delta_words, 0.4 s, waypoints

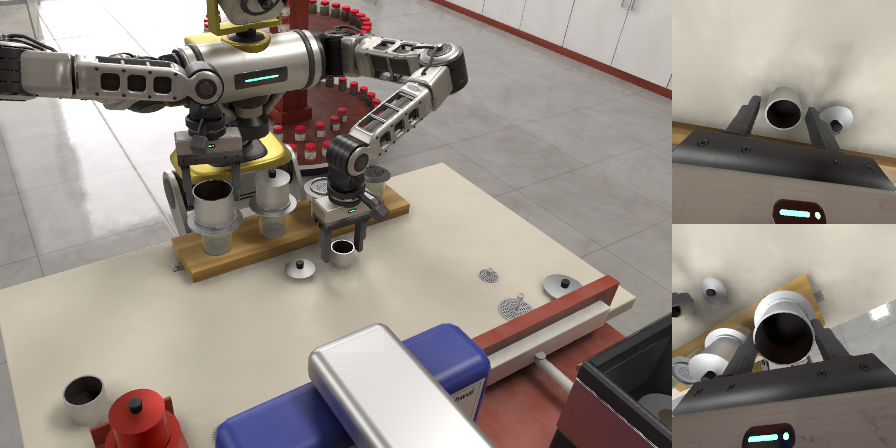R -199 592 907, 2 99 -10, -96 -1 -27, 72. L 42 705 903, 0 100 0, -86 0 -51, 64. Base. Camera 737, 2 58 81, 100 -4 0

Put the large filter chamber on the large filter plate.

R down 2 tipaway 0 close 10 L down 4 tipaway 0 B500500500
